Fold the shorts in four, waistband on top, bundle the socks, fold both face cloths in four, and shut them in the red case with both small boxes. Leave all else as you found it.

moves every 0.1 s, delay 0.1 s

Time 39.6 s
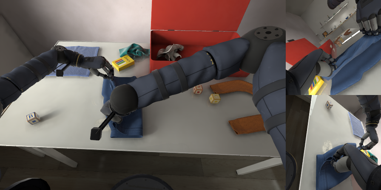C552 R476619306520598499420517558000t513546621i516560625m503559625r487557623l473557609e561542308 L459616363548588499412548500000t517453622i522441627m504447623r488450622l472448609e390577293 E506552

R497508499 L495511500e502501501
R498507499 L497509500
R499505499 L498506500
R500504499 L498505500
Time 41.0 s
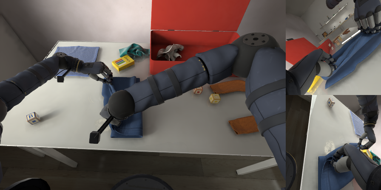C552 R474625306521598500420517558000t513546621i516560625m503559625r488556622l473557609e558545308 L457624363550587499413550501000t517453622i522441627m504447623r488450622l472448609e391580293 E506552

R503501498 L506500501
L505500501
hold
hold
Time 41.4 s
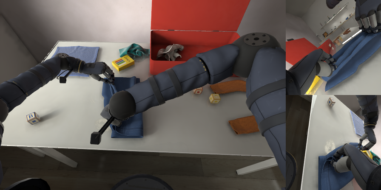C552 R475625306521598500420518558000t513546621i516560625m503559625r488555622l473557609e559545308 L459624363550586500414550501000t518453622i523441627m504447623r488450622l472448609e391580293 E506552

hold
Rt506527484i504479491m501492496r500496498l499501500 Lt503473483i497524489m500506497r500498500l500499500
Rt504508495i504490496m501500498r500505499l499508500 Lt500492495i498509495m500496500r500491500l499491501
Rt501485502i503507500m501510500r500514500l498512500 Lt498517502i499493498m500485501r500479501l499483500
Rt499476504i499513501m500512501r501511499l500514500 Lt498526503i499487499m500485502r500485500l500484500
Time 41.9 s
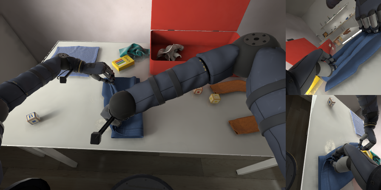C552 R475625306521598500420518558000t516545621i522559625m504560625r487558622l473559609e559545308 L459624363550586500414550501000t517453621i522441626m504447623r488447622l472445610e391580293 E506552

Rt500473504i500515501m500511501r500512499l500510500 Lt498529503i499486500m500484502r500491499
Rt500486502i500508501m500505501r500507500l501507500 Li500492501m500492501r500494499l501492499
Rt500496500i500502500r500504500 Lt499506500i500498500m500496500
Ri500499500 Lt500499500
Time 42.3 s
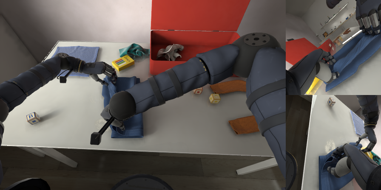C552 R475625306521598499420518558038t515520625i521573626m504573625r488573621l473574610e559545308 L459624363550586500414550501038t515481624i521427625m504428625r487431621l472429610e391580293 E506552

Rt500501500r500499500
Lt500498500
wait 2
R500496499t500498500i500502500m500502500r500502500l499502500 L497498500t500501500i500498500m500498500r500498500l500498500
R499491499 L493495500
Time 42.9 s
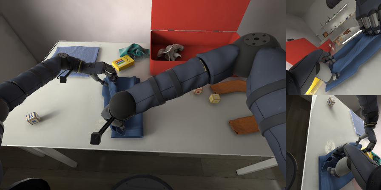C552 R475625306521598499421518558037t515521625i521572626m504573626r488573621l473575610e559545308 L459624363550586500414550501037t515480624i521428625m504427625r487427622l472425609e391580293 E506552

R498486499501500500500 L489492500
R498483499 L486490500
R498479499 L483488500500500501500
R498477500t500497500i500503500m500503500r500504500l500503500 L480486499t500505500i500496500m500496500r500495500l500495500
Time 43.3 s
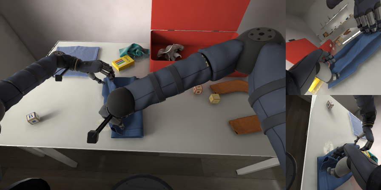C552 R474620305521598500420517558040t515519625i521574626m504575626r488575622l472577610e559542308 L455621363550586500414550501040t515480624i521426625m504426625r487425622l472423609e390579293 E506552

R499478499500501501500t500495500i500505500m500505500r500505500l500505500 L480483498499497503500i500495500m500495500
R501480499500503502500 L480481498498494505500
R503482499501504503500 L481480498498492506500e482480488
R504483500501505503500r500501500 L481481498498491507500r500499500e483481488
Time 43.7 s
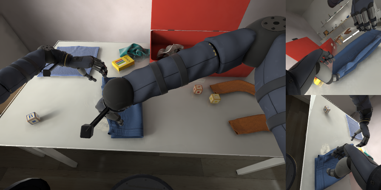C552 R474611305520598500421516560049t515515625i521578626m504579626r488579622l472581610e560537307 L446614363547588501412547496049t515485624i521421625m504421625r487421622l472419609e385574289 E506552

R506484499500505503500 L482481498497490507500e484483486
R507484499500505503500 L482482498497490507500
R509485498501505503500 L482482498497490507500
R510486498501505503500 L483482498498490507500
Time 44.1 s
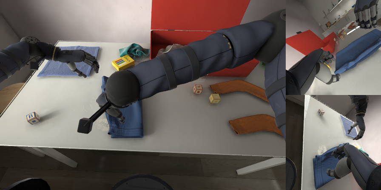C552 R476603305515599500425512565050t515514625i521579626m504580626r488580621l472582610e564533306 L438606362537593503409537482050t515485624i521421625m504421625r487420622l472418609e378567284 E506552

R512487498500505503500 L484482498498490507500
R513487498500505503500 L485483498497490508500
R515488497500505503500 L486483498497490508500
R516490497501505503500 L487483498498490507500
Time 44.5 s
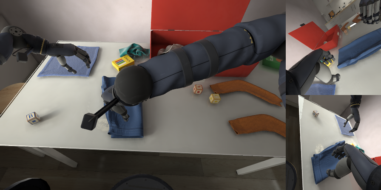C552 R481598304510599499430508571050t515514625i521579626m504580626r488580621l472582610e570530305 L430599361526596504409526467050t515485624i521421625m504421625r487420622l472418609e373561279 E506552

R518491497501505503500 L488483498498490507500
R520492496500505503500 L489483497497490507500
R522493496500505503500 L491484497497491508500
R523494496501505502500e523495491 L491485498498491508500
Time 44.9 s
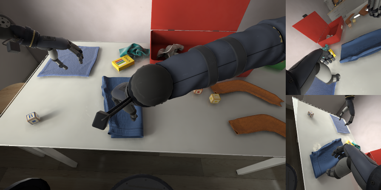C552 R488594303506600500435504576050t515514625i521579626m504580626r488580621l472582610e579529302 L425592360515599504413515453050t515485624i521421625m504421625r487420622l472418609e371556275 E506552

R522495496501505502500e521494490 L493486498498491507500
R520497496500504502500 L495488497498492505500
R517499497500503502500 L497491498498494504500
R514499497500502502500 L498493498499495504500
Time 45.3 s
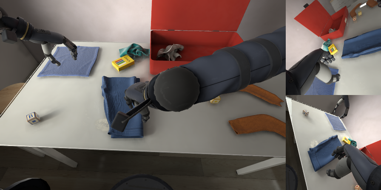C552 R497592301502600500441501580050t515514625i521579626m504580626r488580621l472582610e589528298 L421586359505600502419505442050t515485624i521421625m504421625r487420622l472418609e370553274 E506552

R511500498500502501500 L499495499499496503500
R508500498 L499496499499497502500
R505500499500501500500
hold
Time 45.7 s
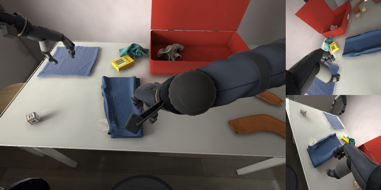C552 R502591300500600501443499582050t515514625i521579626m504580626r488580621l472582610e594529296 L420584359500600500423501436050t515485624i521421625m504421625r487420622l472418609e370552274 E506552

L501500500
hold
hold
hold
L500500499
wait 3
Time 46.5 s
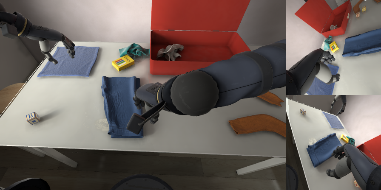C552 R502591300500600501443499582050t515514625i521579626m504580626r488580621l472582610e595529296 L420584358500600500423500436050t515485624i521421625m504421625r487420622l472418609e370552274 E506552

R497500500500501500500t500499500i500501500m500501500r500501500l500501500
R494501499500503500500
R491502499500504500500
R489503498500505500500
R487504498500507500500
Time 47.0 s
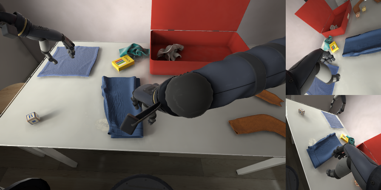C552 R500592300500600501446500584052t515513625i521580626m504580626r487580621l472583610e591528297 L420584358500600500423500436050t515485624i521421625m504421625r487420622l472418609e370552274 E506552

R485506498500508500500
R483510498500510500500
R482513498500511500500
R482515498500511500500
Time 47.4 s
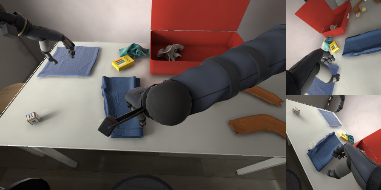C552 R494595299500600500457500590052t515513625i521580626m504580626r487581621l472583610e580529302 L420584358500600500423500436050t515485624i521421625m504421625r487420622l472418609e370552274 E506552

R484516498500511500500
R487517499500512500500
R489518500500512500500
R491520500500511500500
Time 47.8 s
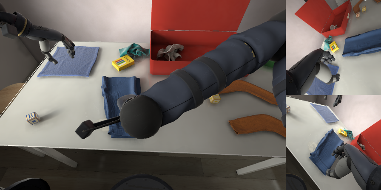C552 R487601298500600500472500596052t515513625i521580626m504580626r487581621l472583610e566533306 L420584358500600500423500436050t515485624i521421625m504421625r487420622l472418609e370552274 E506552

R493521500500510500500e481523505
R495523500500507500500e489533505
R497525501e495538503
R499525501e500535502
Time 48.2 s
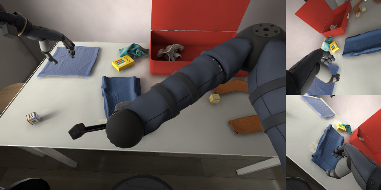C552 R484610298500600500486500599052t515513625i521580626m504580626r487581621l472583610e558542308 L420584358500600500423500436050t515485624i521421625m504421625r487420622l472418609e370552274 E506552

R499524501e501528500 Le499496501
R499522502e501525499
R499519501e501519499
R500515501
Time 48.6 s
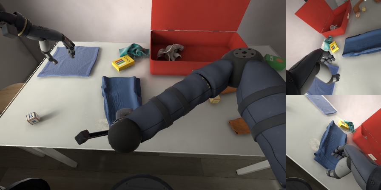C552 R483621299500600500487500599052t515513625i521580626m504580626r487581621l472583610e557555308 L420584358500600500423500436050t515485624i521421625m504421625r487420622l472418609e370552274 E506552

R500510501
hold
R500501500
hold
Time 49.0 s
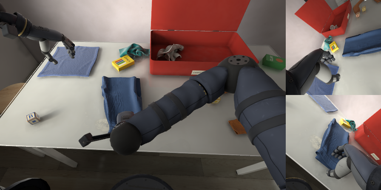C552 R483626299500600500487500599052t515513625i521580626m504580626r487581621l472583610e557559308 L420584358500600500423500436050t515485624i521421625m504421625r487420622l472418609e370552274 E506552

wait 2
R501502500
R501503500
R500503500
R500503500
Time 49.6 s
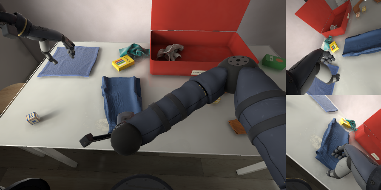C552 R483626300500600500487500599052t515513625i521580626m504580626r487581621l472583610e558559308 L420584358500600500423500436050t515485624i521421625m504421625r487420622l472418609e370552274 E506552

R500503499
R500503499
R500503500
R500503500
